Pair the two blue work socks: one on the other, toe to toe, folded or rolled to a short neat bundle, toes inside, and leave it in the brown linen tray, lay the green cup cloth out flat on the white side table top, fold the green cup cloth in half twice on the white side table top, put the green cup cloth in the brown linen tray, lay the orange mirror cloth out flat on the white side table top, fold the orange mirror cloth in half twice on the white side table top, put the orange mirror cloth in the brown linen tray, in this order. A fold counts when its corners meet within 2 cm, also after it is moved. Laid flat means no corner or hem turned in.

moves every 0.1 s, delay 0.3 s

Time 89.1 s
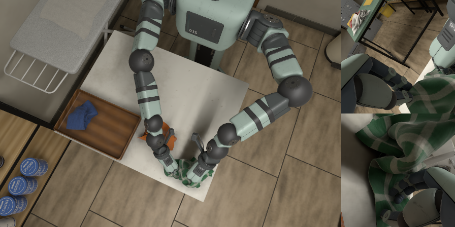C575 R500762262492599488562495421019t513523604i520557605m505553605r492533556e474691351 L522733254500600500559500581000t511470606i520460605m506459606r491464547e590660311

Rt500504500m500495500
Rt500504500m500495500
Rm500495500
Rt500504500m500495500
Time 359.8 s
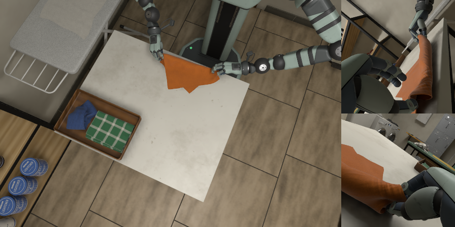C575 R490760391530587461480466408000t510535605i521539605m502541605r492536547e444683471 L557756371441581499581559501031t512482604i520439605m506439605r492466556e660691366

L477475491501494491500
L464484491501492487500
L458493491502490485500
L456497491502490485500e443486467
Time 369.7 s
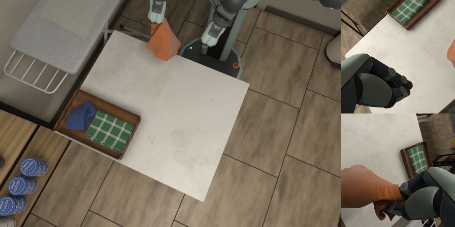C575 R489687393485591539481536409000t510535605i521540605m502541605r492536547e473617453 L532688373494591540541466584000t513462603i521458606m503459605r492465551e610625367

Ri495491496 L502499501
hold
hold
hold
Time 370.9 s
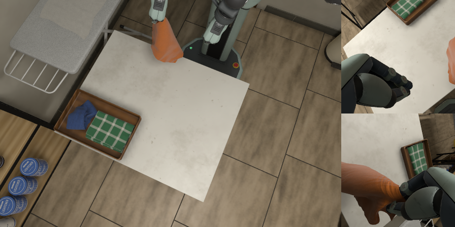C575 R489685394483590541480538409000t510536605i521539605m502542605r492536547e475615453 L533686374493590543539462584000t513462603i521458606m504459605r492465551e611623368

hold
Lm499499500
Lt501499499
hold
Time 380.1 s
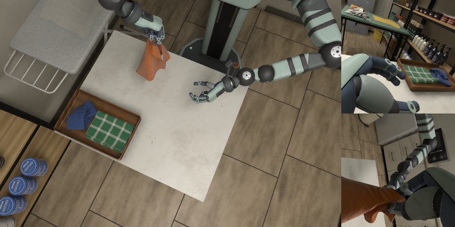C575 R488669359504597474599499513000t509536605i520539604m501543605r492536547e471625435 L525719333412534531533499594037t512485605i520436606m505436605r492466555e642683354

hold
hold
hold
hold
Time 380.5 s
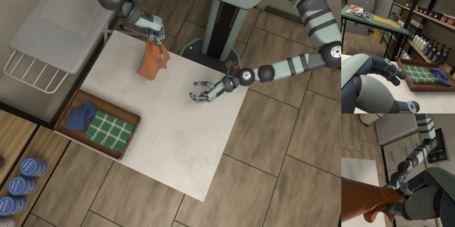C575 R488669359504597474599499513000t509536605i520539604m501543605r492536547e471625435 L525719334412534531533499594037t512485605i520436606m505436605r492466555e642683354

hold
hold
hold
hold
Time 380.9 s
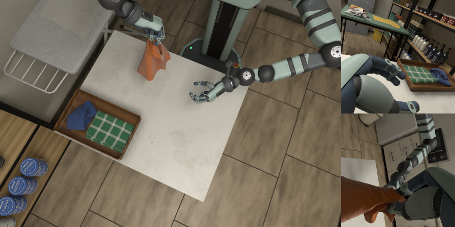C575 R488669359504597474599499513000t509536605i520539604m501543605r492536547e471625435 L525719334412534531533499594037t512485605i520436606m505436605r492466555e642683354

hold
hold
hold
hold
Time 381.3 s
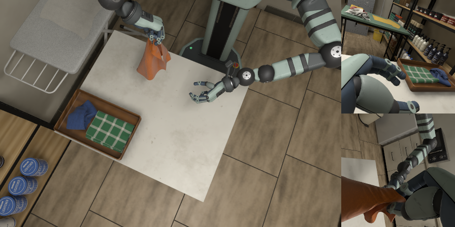C575 R488669359504597474599499513000t509536605i520539604m501543605r492536547e471625435 L525719334412534531533499594037t512485605i520436606m505436605r492466555e642683354

hold
hold
hold
hold
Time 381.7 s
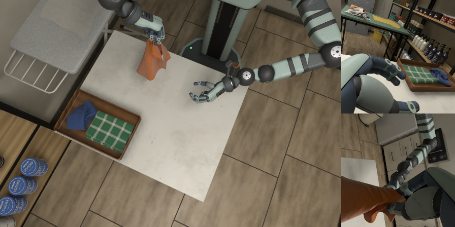C575 R488669359504597474599499513000t509536605i520539604m501543605r492536547e471625435 L525719334412534531533499594037t512485605i520436606m505436605r492466555e642683354

L499499502500501500500
L493499505500505501500
L487499508501510503500
L483498510501514503500
L482498511501515503500
L481498512501516503500
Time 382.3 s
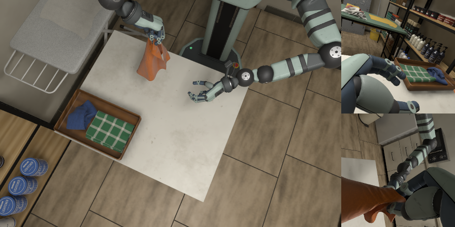C575 R488669359504597474599499513000t509536605i520539604m501543605r492536547e471625435 L522719335413533538540500592037t512485605i520436606m505436605r492466555e639684353

L481498512502515503500
L483498511502513503500
L487498509502511502500
L493499506501507501500
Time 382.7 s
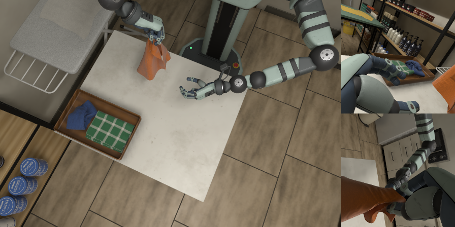C575 R488669359504597474599499513000t509536605i520539604m501543605r492536547e471625435 L514719340423528557559500580037t512485605i520437606m505436605r492466555e631684350

hold
hold
L501499500
hold
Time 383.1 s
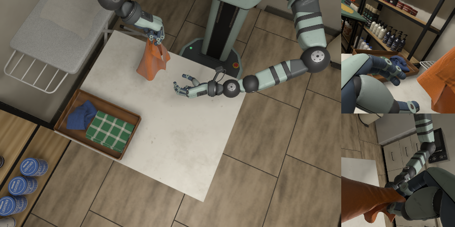C575 R488669359504597474599499513000t509536605i520539604m501543605r492536547e471625435 L510718343429526566568500574037t512485605i520437606m505436605r492466555e626685350

hold
hold
hold
hold
hold
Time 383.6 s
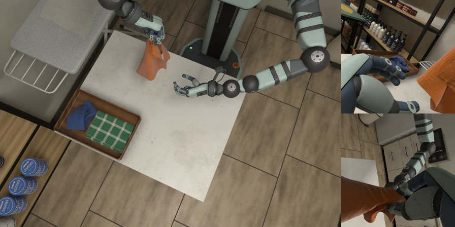C575 R488669359504596474599499513000t509536605i520539604m501543605r492536547e471625435 L510718343429526565568500574037t512485605i520436606m505436605r492466555e626685350

hold
hold
hold
hold
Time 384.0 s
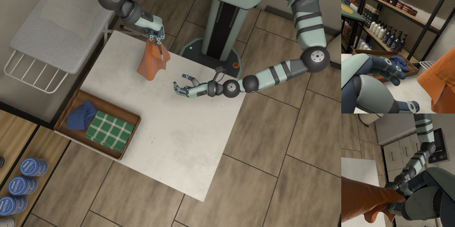C575 R488669359504597474599499513000t509536605i520539604m501543605r492536547e471625435 L510718343429526565568500574037t512485605i520436606m505436605r492466555e626685350

hold
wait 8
L494494503502506502500
L487488505504512505500
L483485506505516505500
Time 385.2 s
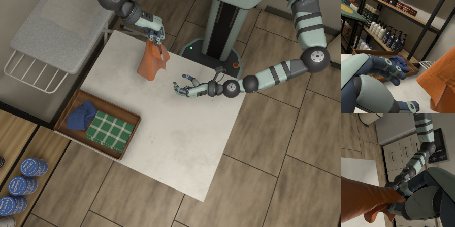C575 R488669359504597474599499513000t509536605i520539604m501543605r492536547e471625435 L510718343429526565568500574037t512485605i520436606m505436605r492466555e626685350

L482485506505516505500
L482485507506516505500
L484486509506515504500
L488488512504511503500
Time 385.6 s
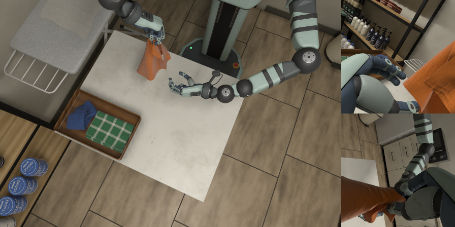C575 R488669359504597474599499513000t509536605i520539604m501543605r492536547e471625435 L504712345442517580581500559037t512485605i520437606m505436605r492466555e616686349

L493492515502507501500
L496496517
L498497518
L504498514
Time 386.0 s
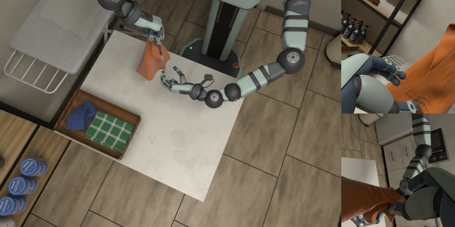C575 R488669359504597474599499513000t509536605i520539604m501543605r492536547e471625436 L499708349456509589590500544037t512485605i520437606m505436605r492466555e606688350

L509498509
L512499506
L513500505
L514500503
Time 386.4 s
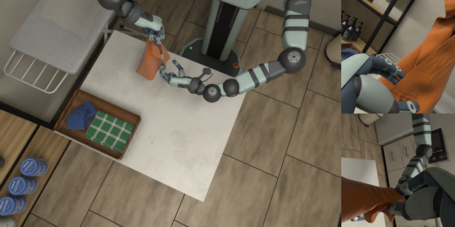C575 R488669359504596474599499513000t509536605i520539604m501543605r492536547e471625436 L500707355457509590590500544037t512485605i520437606m505436605r492466555e608687349

L512499503
L508499502
hold
hold
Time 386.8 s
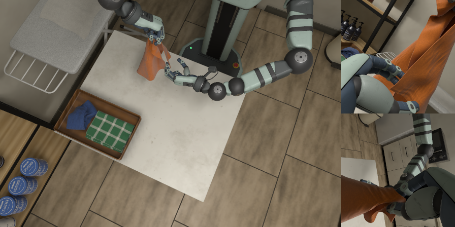C575 R488669359504597474599499513000t509536605i520539604m501543605r492536547e471625435 L505707356456509590590500544037t512485605i520437606m505436605r492466555e614686349

hold
hold
hold
hold
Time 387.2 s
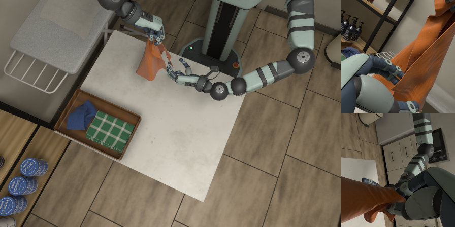C575 R488669359504597474599499513000t509536605i520539604m501543605r492536547e471625435 L505707356457509590590500544037t512485605i520437606m505436605r492466555e614686349

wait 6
L499499505
L497499508
L496499509
L496499508
hold
hold
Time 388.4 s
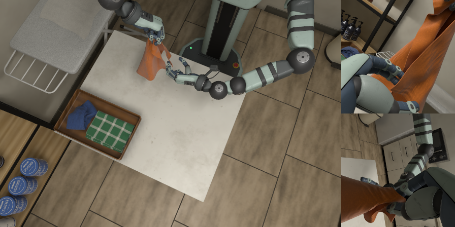C575 R488669359504597474599499513000t509536605i520539604m501543605r492536547e471625435 L504707358457509590590500544037t512485605i520437606m505436605r492466555e614686349

L501499501
hold
hold
hold
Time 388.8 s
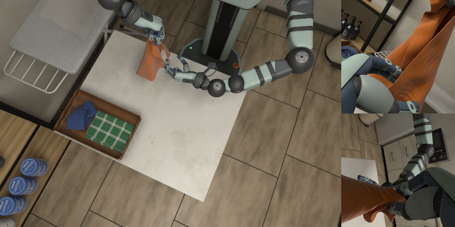C575 R488669359504596474599499513000t509536605i520539604m501543605r492536547e471625435 L503707360457509590590500544037t512485605i520437606m505436605r492466555e613686349

hold
hold
hold
L501499501
hold
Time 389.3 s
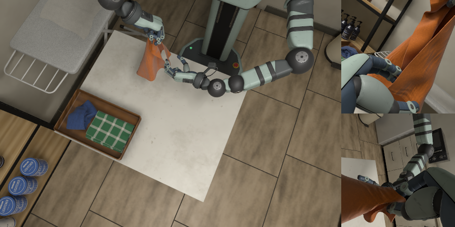C575 R488669359504597474599499513000t509536605i520539604m501543605r492536547e471625435 L503707360457509590590500544037t512485605i520437606m505436605r492466555e613686349

hold
L500499502t500498500i500502500m500501500
L499499502t500494500i500505500m500504500
L498499503i500506500m500505500
L498499503t500494500i500506500m500505500
L498499503t500494500i500506500m500505500
L498500503t500494500i500506500m500505500
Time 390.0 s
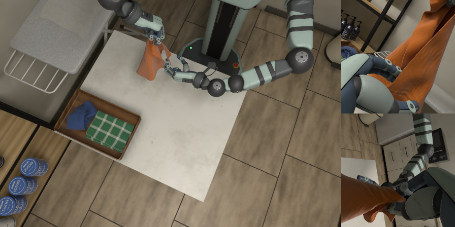C575 R488669359504597474599499513000t509536605i520539604m501543605r492536547e471625435 L503707360457509590590500544031t512482605i520440606m505438605r492466555e613686349

Lt500495499i500506499m500505500
L499499501t500494499i500506499m500505500
L500499500t500495500i500506500m500505500
L500499500m500505500
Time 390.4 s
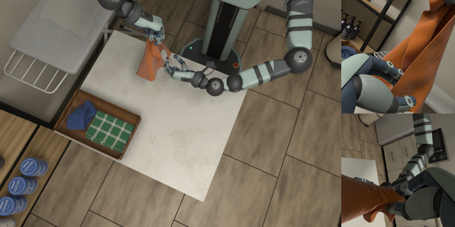C575 R488669359504596474599499513000t509536605i520539604m501543605r492536547e471625435 L502707361457509590590500543017t513475605i520447606m505445605r492466555e612686349

L500500500t500496500i499505500m500505500
L499499500t500495500i499506500m500505500
Lt500495500i500505500m500505500
Lt500495500i500506499m500505500
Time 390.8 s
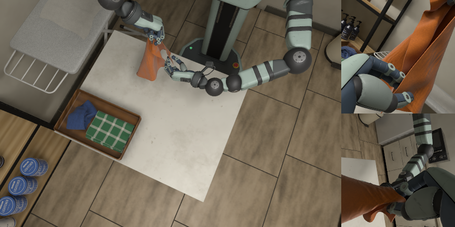C575 R488669359504596474599499513000t509536605i520539604m501543605r492536547e471625435 L501707360457509590590500544006t513470605i520453606m505451605r492466555e611686349

Lt500493499i500506498m500506499
Lt500495499m500507499
Lt500493498i499503499m500504498
Lt501485496i497506498m499507497r500500499
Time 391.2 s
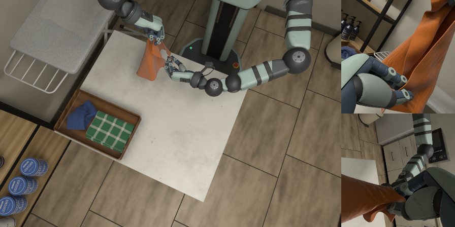C575 R488669359504596474599499513000t509536605i520539604m501543605r492536547e471625435 L501707360457509590590500544000t513469606i521458606m505455607r492466555e611686349

Lt502477492i496509496m499510494r500500497
Lt503472489i495511495m499512493
hold
Lr500500498
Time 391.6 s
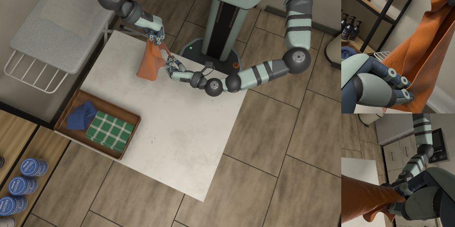C575 R488669359504596474599499513000t509536605i520539604m501543605r492536547e471625435 L501707360457509590590500544000t512469606i521459605m506456607r492466555e611686349

Lr500500498
Lr500500498
Lr500500498
Lr500500498
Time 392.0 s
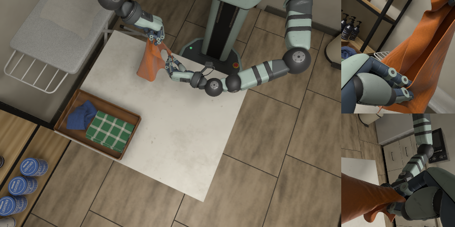C575 R488669359504596474599499513000t509536605i520539604m501543605r492536547e471625435 L501707360457509590590500544000t512463605i522460605m503459605r492466552e611686349

Lr500500498
Lr500499498
hold
hold
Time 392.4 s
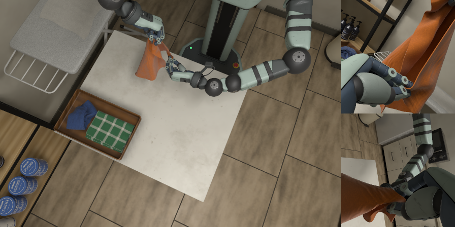C575 R488669359504596474599499513000t509536605i520539604m501543605r492536547e471625435 L501707360457509590590500544000t512463605i522460605m503459605r492466549e611686349

Lr500499499
hold
hold
Lr500499500
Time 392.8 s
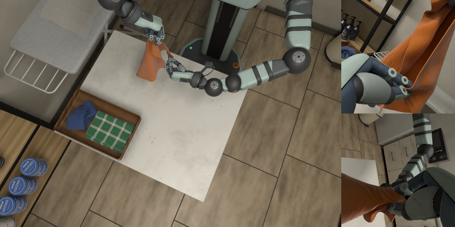C575 R488669359504596474599499513000t509536605i520539604m501543605r492536547e471625435 L501707360457509590590500544000t512463605i522460605m503459605r492465548e611686349

hold
hold
hold
hold
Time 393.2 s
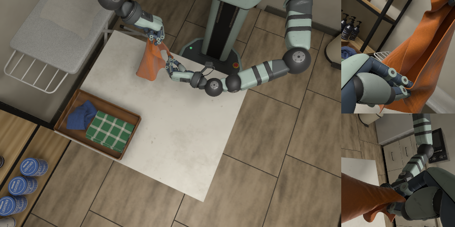C575 R488669359504596474599499513000t509536605i520539604m501543605r492536547e471625435 L501707360457509590590500544000t512463605i522460605m503459605r492464547e611686349

hold
hold
hold
hold
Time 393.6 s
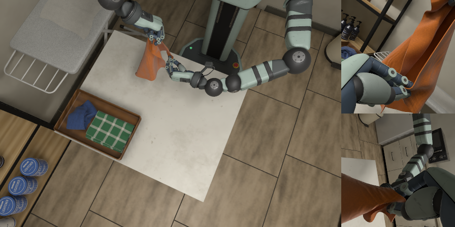C575 R488669359504596474599499513000t509536605i520539604m501543605r492536547e471625435 L501707360457509590590500544000t512463605i522460605m503459605r492464547e611686349

hold
hold
hold
hold
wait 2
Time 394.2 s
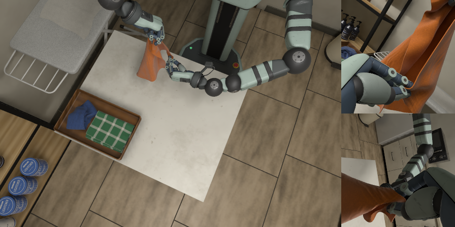C575 R488669359504596474599499513000t509536605i520539604m501543605r492536547e471625435 L501707360457509590590500544000t512463605i522460605m503459605r492464547e611686349

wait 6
R501499502500503501500 L503498501499499500500
R501500503500507501500 L505496501497497499500
R501499504499509501500 L506494502496497497500e510494499
R500499505499509501500 L506493502496497497500e510493499
R501499504500509501500 L506494501496497497500e508491499
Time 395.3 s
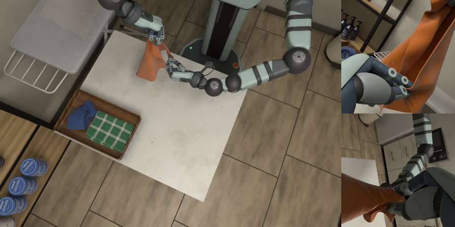C575 R488669359503597474599500510000t509536605i520539604m501543605r492536547e470625437 L501707360456510589590500545000t512463605i522460605m503459605r492464547e612685349

R501501504500510501500 L506494500495497497500e508488499
R501501504500513501500 L507492501494496496500e510484499
R500501506500517502500 L509491502493495494500
R500500507500519502500 L510489502492494493500
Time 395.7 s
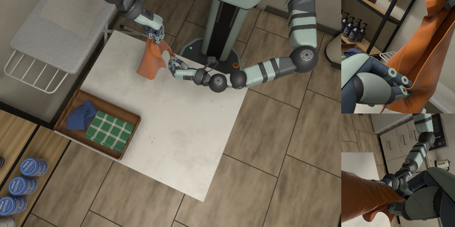C575 R487669360498596473600501497000t509536605i520539604m501543605r492536547e467626441 L503705360452517586587499549000t512463605i522460605m503459605r492464547e616681348

R501500508500519502500 L510488502492494493500
R501501507500519502500 L510489502492494493500
R501501506501518503500 L509489502493495492500
R501501506501518503500e497502507 L509489502493495492500
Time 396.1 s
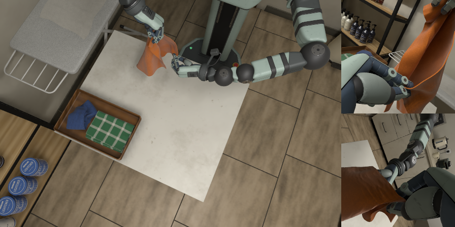C575 R487670362490596475596503473000t509536605i520539605m501542605r492536547e463627448 L506701360448530580583497555000t512463605i522460605m503459605r492464547e622672348

R501502507501518502500 L509489502492495492500
R501502508501518502500 L509490503492495491500
R501501508501519503500 L509489503493496490500
R501502508501519503500 L509489504493496490500
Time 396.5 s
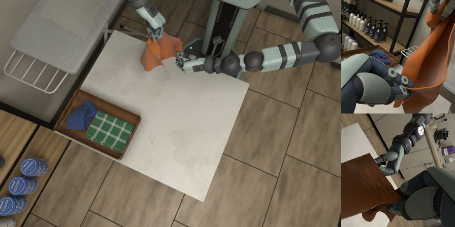C575 R487670364480596480585507448000t509536605i520539605m501542605r492536547e462628452 L510697360446544572578495562000t512463605i522460605m503459605r492464547e625662350

R501503508502519503500 L509489504493496490500
R501503508503518503500 L509489504493496489500
R502503508502518502500 L509490504494497489500
R502504509502519502500 L508490504494497489500
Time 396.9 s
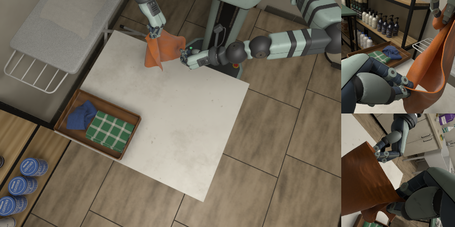C575 R486672368472595488567510427000t509536605i520539605m501542605r492536547e463626455 L513693361449559563573491568000t512463605i523460605m503459605r492464547e626651353

R501504509503519502500 L508490504494497488500
R501503509503518502500 L508489505493498488500
R501504509503518502500 L508489505494498487500
R502505510504518502500 L507490505494498487500
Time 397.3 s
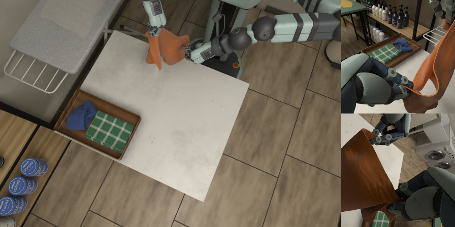C575 R486673371468595500545515412000t509536605i520539605m501542605r492536547e466622455 L517690362456571554567486573000t513463605i523459605m503460604r492464547e624640357

R502505510504519502500 L507490505494498487500
R501504510504518502500e510494489 L508491505495499487500
R501504510504518501500 L508490506495499487500
R502505509504518501500 L507490505496499487500
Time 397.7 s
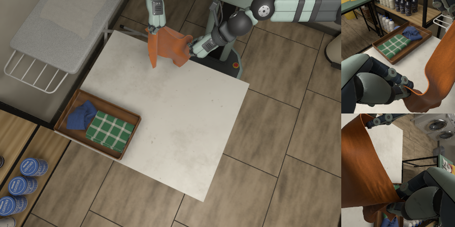C575 R486675375467594513520521404000t509536605i520539605m501542605r492536547e471618452 L520686364469583546562481576000t513463605i523459605m503460604r492464547e619630363

R501505509504517501500e514492492 L507491505496499488500
R501504508503514500500e514491495 L506493505497500490500
R502502507502511500500e512493497 L505494504497500492500
R502502506502509500500e510494497 L504495503498500493500
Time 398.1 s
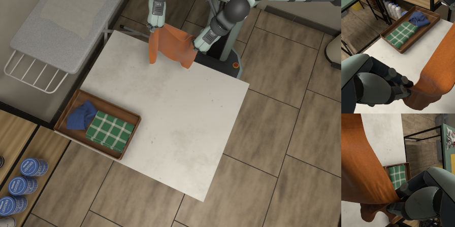C575 R487678379471592527494526404000t509536605i520539605m501542606r492536547e476616448 L523682365484590541556475579000t513463605i523459605m503460604r492464547e613621370

R501502506502509500500e510495497 L504495503498500493500
R500502505502508500500e509495497 L504495503498500494500
R501502505502507500500e508496497 L503496503498500495500
R501501503501505500500i496490495e505498497 L503497502499500496500
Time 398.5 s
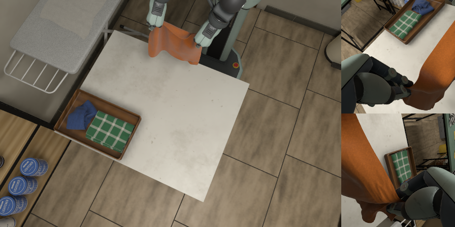C575 R487679382477591534478529407000t509536605i520539605m501542605r492536547e480613448 L526680367495593537553471580000t513463605i523459605m503460604r492464547e608617375

L502499501
hold
Ri498488494
hold
